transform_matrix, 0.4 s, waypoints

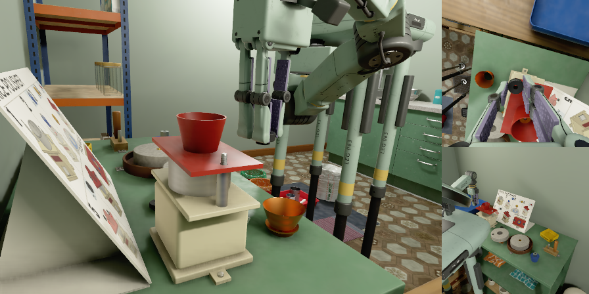R 695 331 1068, 0 1 -100, 100 6 1, 28. Base. Camera 965 590 1135, -60 -76 -26, -79 61 5
matrix: -0.064 0.998 0.005 0.695 0.998 0.064 0.007 0.331 0.007 0.005 -1.000 1.068; gripper: 0.028
base: 0.000 0.000 0.000

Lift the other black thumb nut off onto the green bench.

matrix: 0.460 0.888 0.003 0.640 0.888 -0.460 0.003 0.368 0.004 0.002 -1.000 1.027; gripper: 0.018
